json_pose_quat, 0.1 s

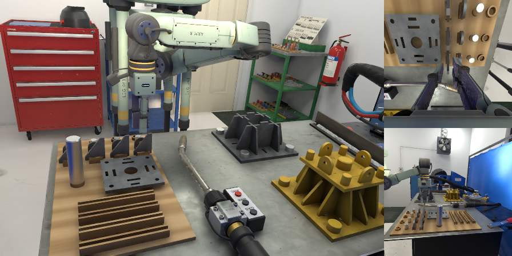R 564 -160 117, 0 0 -100, -100 1 0, 20. Base. Camera 1265 -314 432, -84 36 -40, 36 93 8
{"arm": {"position": [0.564, -0.160, 0.117], "rotation": [0.000, -0.704, 0.710, -0.002], "gripper": 0.020}, "base": [0.000, 0.000, 0.000]}

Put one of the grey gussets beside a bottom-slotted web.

{"arm": {"position": [0.563, -0.159, 0.113]}}
